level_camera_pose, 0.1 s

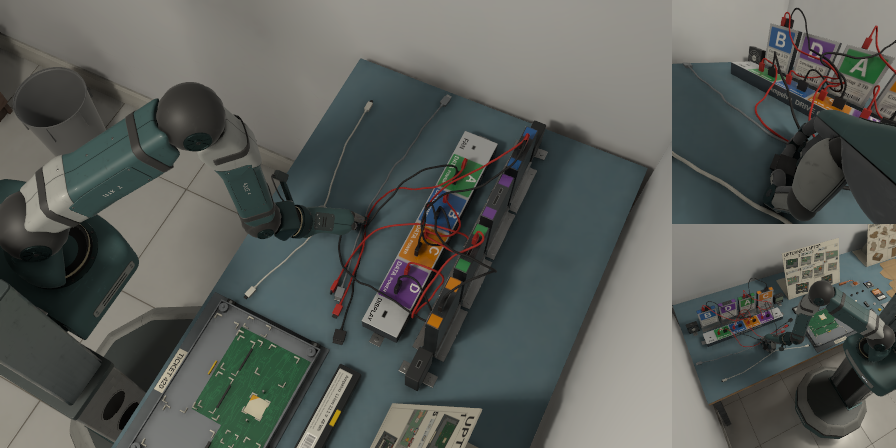R -88 1432 726, 16 89 43, 97 -7 -22, 9, tips 18 29 107, 18 63 108, 6 45 66. Base. Camera 1431, -7 89 45, 100 7 0
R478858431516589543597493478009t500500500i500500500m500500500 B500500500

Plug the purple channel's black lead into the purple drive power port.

R478858432516589543597493478000t500503499i500497499m500500499
